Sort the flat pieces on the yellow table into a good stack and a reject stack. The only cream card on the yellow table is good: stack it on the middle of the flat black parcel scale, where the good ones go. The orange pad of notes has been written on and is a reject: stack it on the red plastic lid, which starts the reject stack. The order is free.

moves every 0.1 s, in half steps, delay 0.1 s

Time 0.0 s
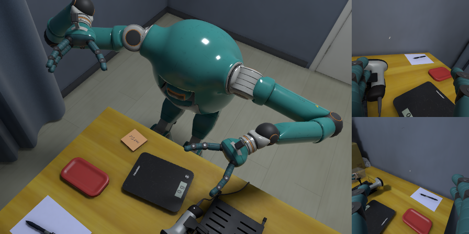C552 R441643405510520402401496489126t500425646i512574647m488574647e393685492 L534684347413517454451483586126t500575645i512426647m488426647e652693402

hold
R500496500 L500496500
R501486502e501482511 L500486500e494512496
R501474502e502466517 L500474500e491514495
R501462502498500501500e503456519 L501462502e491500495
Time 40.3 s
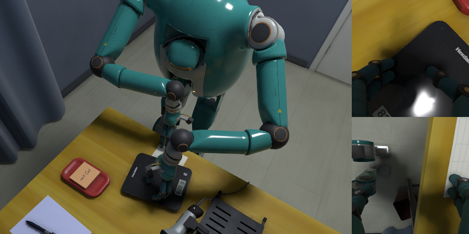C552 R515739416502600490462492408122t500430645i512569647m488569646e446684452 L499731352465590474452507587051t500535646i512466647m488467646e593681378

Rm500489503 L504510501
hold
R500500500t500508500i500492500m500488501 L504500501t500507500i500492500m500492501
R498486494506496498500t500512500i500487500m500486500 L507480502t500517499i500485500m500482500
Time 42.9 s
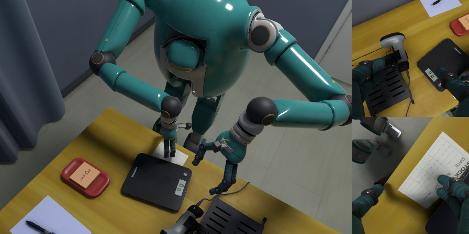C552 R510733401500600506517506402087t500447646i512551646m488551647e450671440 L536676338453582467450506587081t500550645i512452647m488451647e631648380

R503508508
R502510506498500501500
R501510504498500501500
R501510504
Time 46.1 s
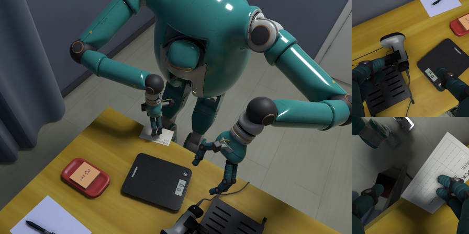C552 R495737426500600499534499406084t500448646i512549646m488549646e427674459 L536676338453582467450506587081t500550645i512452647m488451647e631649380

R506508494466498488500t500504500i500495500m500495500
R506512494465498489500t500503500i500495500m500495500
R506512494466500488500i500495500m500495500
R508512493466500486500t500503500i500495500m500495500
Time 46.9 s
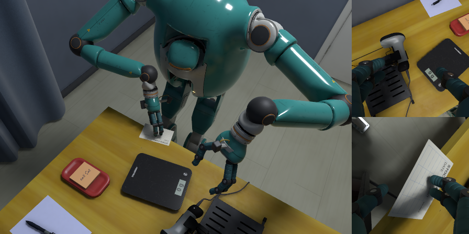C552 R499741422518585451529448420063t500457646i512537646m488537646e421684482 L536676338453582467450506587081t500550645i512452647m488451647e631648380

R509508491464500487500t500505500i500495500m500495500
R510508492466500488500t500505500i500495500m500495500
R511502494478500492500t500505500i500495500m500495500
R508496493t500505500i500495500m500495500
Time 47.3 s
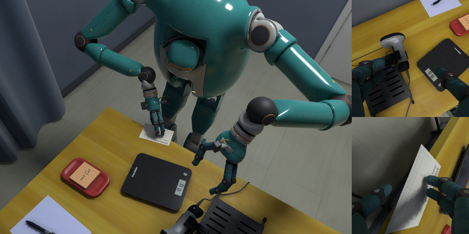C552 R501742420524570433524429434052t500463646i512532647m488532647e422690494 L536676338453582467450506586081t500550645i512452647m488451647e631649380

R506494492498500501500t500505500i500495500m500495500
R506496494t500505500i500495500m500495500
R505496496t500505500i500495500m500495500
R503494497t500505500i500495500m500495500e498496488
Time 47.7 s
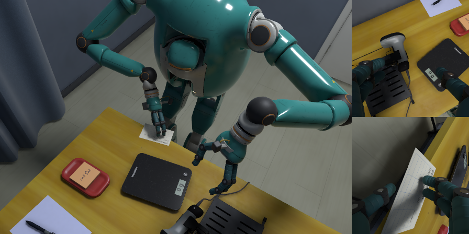C552 R502740419524570433524429434040t500469646i512526647m488526646e423691493 L536676338453582467450506586081t500550645i512452647m488451647e631648380

R502492499t500505500i500495500m500495500
R499492503t500505500i500495500m500495500
R497490505t500505500i500495500m500495500
R497490505t500505500i500495500m500495500
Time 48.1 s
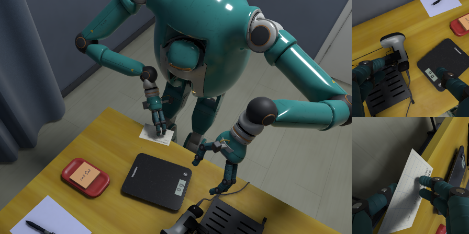C552 R502739419524570433524429434028t500475646i512520647m488520646e422690492 L536676338453582467450506586081t500550645i512452647m488451647e631648380

R499490503t500505500i500495500m500495500
R501490502t500505500i500495500m500495500
R500490500t500505500i500495500m500495500
R500492500t500505500i500495500m500495500
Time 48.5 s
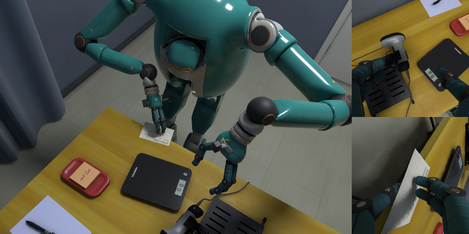C552 R502736420524570433524429434016t500481646i512514647m488514647e421689492 L536676338453582467450506586081t500550645i512452647m488451647e631648380

R500494500t500505500i500495500m500495500
Rt500505500i500495500m500495500
Rt500505500i500495500m500495500
Rt500505500i500495500m500495500
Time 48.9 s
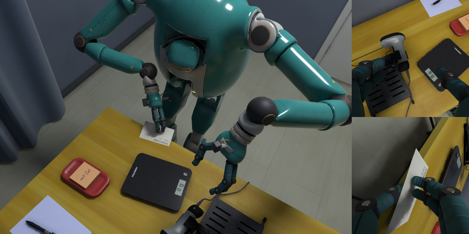C552 R502736420524570433524429434004t500487646i512509647m488509647e421689492 L536676338453582467450506586081t500550645i512452647m488451647e631648380

Rt500505500i500495500m500495500
Rt500506500i500494500m500495500
Rt500506499i500493499m500494499
Rt500507499m500494499
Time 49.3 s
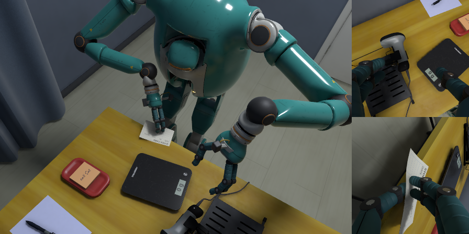C552 R502736420524570433524429434000t500491647i512506648m488506648e421689492 L536676338453582467450506586081t500550645i512452647m488451647e631648380

Rt500506498m500495498
R499498498t500507497i500493497m500494497
R500484494
R499466485
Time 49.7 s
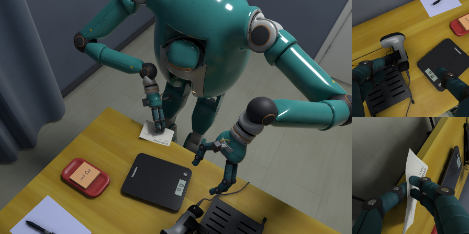C552 R502734419524570433524429434000t500491647i512505648m488505648e421688491 L536676338453582467450506586081t500550645i512452647m488451647e631649380

R497446473
R498432463499500498500e488464451
R497434446497502492500m500494498e489462453
R496446430495506485500e494472462
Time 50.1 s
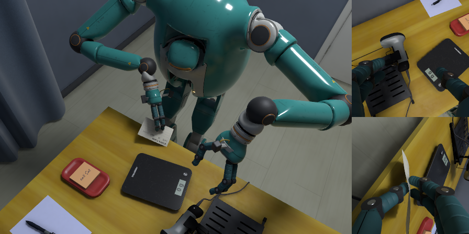C552 R502721411525569432522427435000t500491647i512505648m488505648e419682482 L536675338453582467450507586081t500550645i512452647m488451647e631648380

R494466418492508477500e499488477
R492482408490510472500e506502485
R491490404490510470500e513510487
R493496403490510470500e518516485
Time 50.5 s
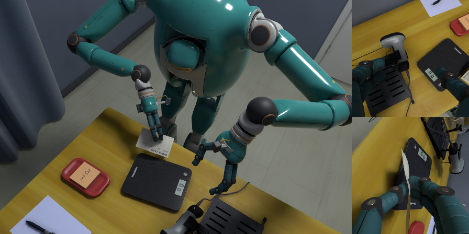C552 R501716391533559426503421438000t500491647i512505648m488505648e420681477 L536676338453582467450506586081t500550645i512452647m488451647e631649380

R494506407489512468500e527526487
R492518414490510472500
R492534427492506484500
R495544441
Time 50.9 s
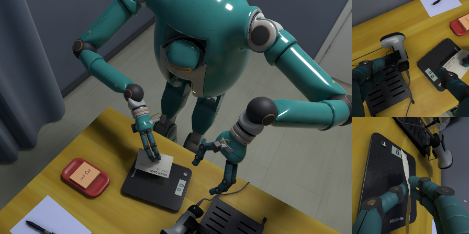C552 R500719372538547421483419444000t500491647i512505648m488505648e427686473 L536676338453582467450506586081t500550645i512452647m488451647e631648380

R497546459
R499540473500500500500
R500524487
hold
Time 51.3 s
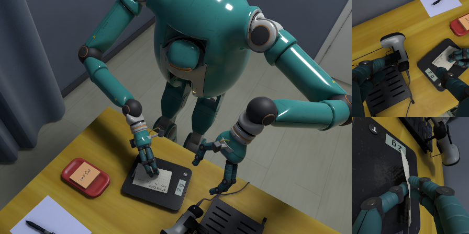C552 R499727366538547420483419444000t500491647i512505648m488505648e431688470 L536676338453582467450506586081t500550645i512452647m488451647e631648380

hold
Ri500494498m500495498
Rt500494501i500507501m500507501
Rt500473502i500526502m500526502
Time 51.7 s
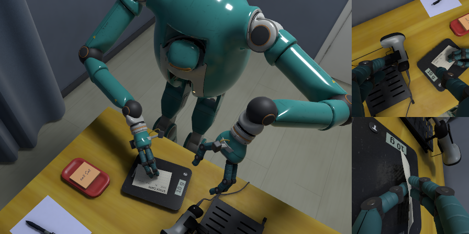C552 R499727366538547420483419444000t500490647i512505648m488506648e431688470 L536676338453582467450506586081t500550645i512452647m488451647e631648380

Rt500461500i500540500m500540500
Ri500540498m500540498
Rt500477498
Rt500475496i500514497m500514497
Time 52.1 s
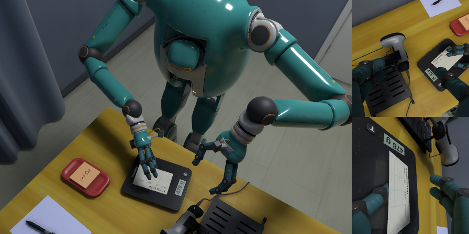C552 R499725365538546420483419445067t500464647i512547648m488548648e431688470 L536676338453582467450506586081t500550645i512452647m488451647e631648380

Rt500472496
Rt500470495
Rt500470496
Rt500469495
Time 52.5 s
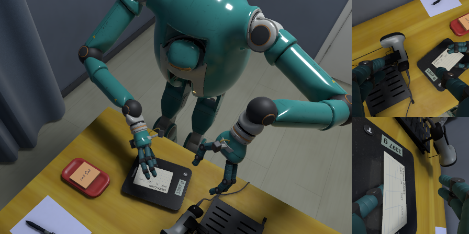C552 R499724365539545420482418445079t500457644i512553646m488554646e431687469 L536676338453582467450506586081t500550645i512452647m488451647e631649380

Rt500468495
Rt500466495
Rt500465494
Rt500464494
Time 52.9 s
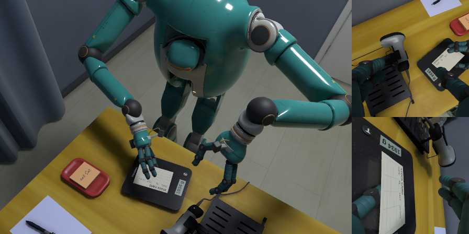C552 R499724364539545420482418446083t500454644i512553646m488554646e431687469 L536676338453582467450506586081t500550645i512452647m488451647e631649380

hold
Rt500465493
R501524508509498503500
R502520506516496503500t500465492
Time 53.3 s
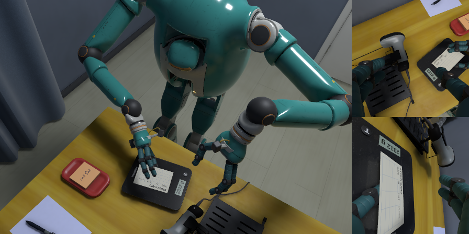C552 R499723364539546420483419444084t500452645i512553646m488554646e430686468 L536676338453582467450506586081t500550645i512452647m488451647e631649380

R501514504518496504500t500464492
R501508502516496505500
R501504504516496505500
R502504506516496505500
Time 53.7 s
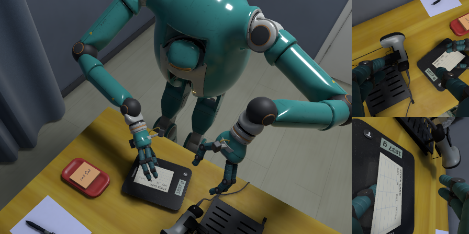C552 R500721364540555427487424436096t500440644i512553646m488554646e427677461 L536676338453582467450506586081t500550645i512452647m488451647e631649380

R503508514e492476488
R504512524t500482495
R508514535t500487496
R510512543t500489497
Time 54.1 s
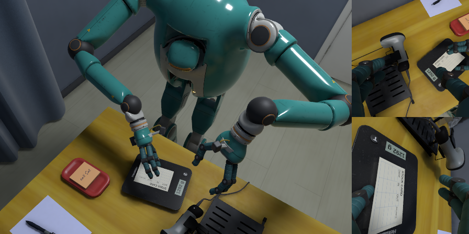C552 R501720368541558429488427433104t500433643i512553646m488554646e426674461 L536676338453582467450506586081t500550645i512452647m488451647e631648380

R510494549t500492498
R508472556t500494499
R502448563500500500500t500501501
R497434566t500515503
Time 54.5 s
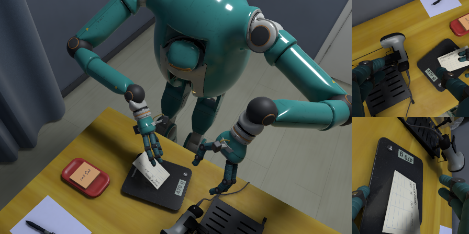C552 R503714379540559430489427432109t500427642i512553646m488554646e421675468 L536675338453582467450506586081t500550645i512452647m488451647e631648380

R492436564t500517503e466468530
R491444556t500513502e468466525
R493454542
R494466534t500503501
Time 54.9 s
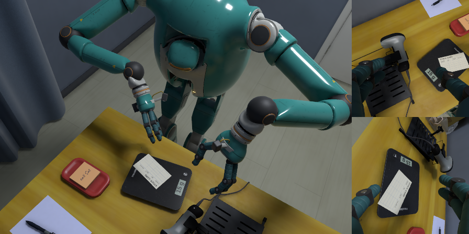C552 R501702392540559430489427432093t500444645i512553646m488554646e415669473 L536675338453582467450506586081t500550645i512452647m488451647e631648380

R498482520
hold
hold
hold
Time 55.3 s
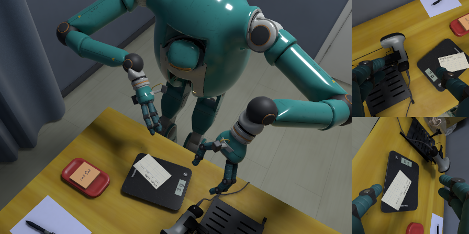C552 R501699394540559430489427432091t500445646i512553646m488554646e414668475 L536675338453582467450506586081t500550645i512452647m488451647e631648380

hold
R501506497511504503500
R502512493522508508500
R503518491528508509500
R503522489533510510500
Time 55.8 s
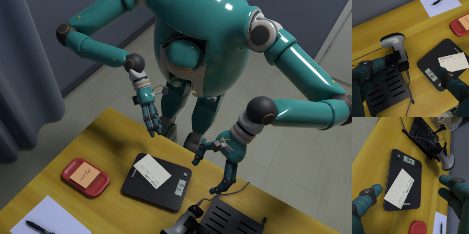C552 R501701393536567435489434426091t500445646i512553646m488554646e416665467 L536675338453582467450507586081t500550645i512452647m488451647e631648380

R503522491535512511500
R503520491535512511500
R504520488535510511500
R504522488535510511500
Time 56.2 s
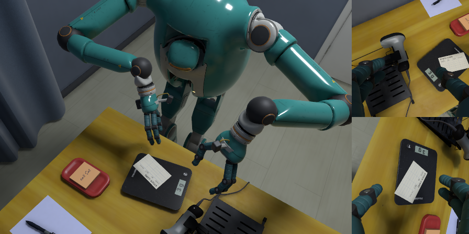C552 R501706391525584452486454412091t500445646i512553646m488554646e423660454 L536675338453582467450507586081t500550645i512452647m488451647e631648380

R503522489534510512500e539476447
R503522489534512512500
R503522491533512510500
R505522490535510509500
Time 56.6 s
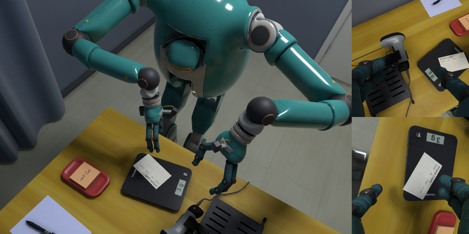C552 R502711389514596474482477404091t500445646i512553646m488554646e432656444 L536676338453582467450506586081t500550645i512452647m488451647e631648380

R504522488535510511500
R502526487534510512500
R501538485527510510500
R499548485520508508500
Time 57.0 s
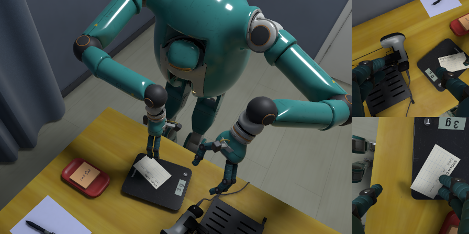C552 R502717387504600499476500403091t500445646i512553646m488554646e444656436 L536676338453582467450507586081t500550645i512452647m488451647e631648380

R497550486512504504500
R496546489
R498530494
hold
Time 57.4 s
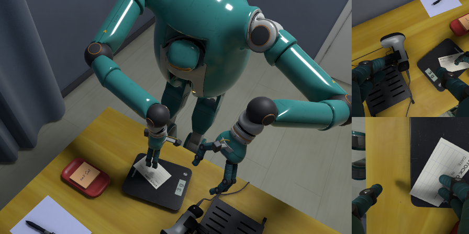C552 R501727385502600507473507404091t500445646i512553646m488554646e450660435 L536676338453582467450506586081t500550645i512452647m488451647e631648380

hold
R500500500
R500502500
R499506498
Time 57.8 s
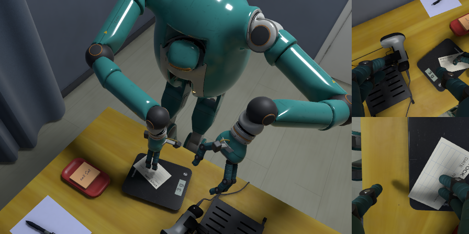C552 R502728385502600506473506404091t500445646i512553646m488554646e449660435 L536676338453582467450506586081t500550645i512452647m488451647e631648380

R499508498
R500510500
R500512500
R500512500
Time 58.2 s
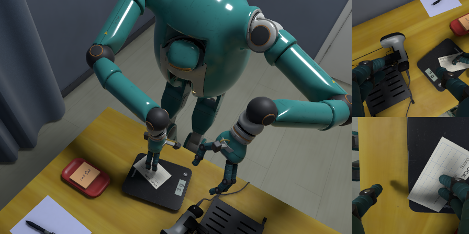C552 R502730384502600506473506404091t500445646i512553646m488554646e450661435 L536676338453582467450506586081t500550645i512452647m488451647e631648380

R500510500
R500510500
R500512500
R500512500
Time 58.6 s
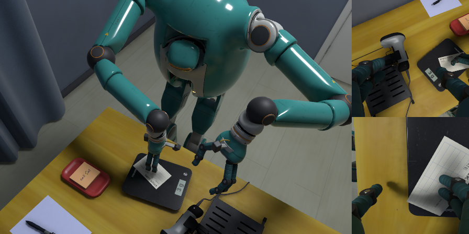C552 R502732384502600506473506404091t500445646i512553646m488553646e450662435 L536675338453582467450506586081t500550645i512452647m488451647e631648380

R500500500
Ri500501501
hold
hold
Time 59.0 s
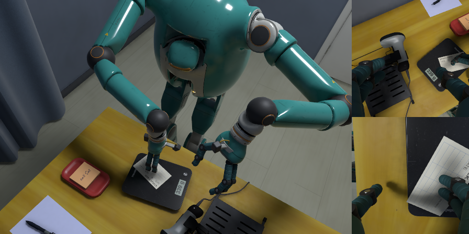C552 R502732384502600506473506404091t500445646i512553647m488554646e450662435 L536676338453582467450506586081t500550645i512452647m488451647e631649380

Ri500501500
hold
R500502500500496500500
R497502497500488500500
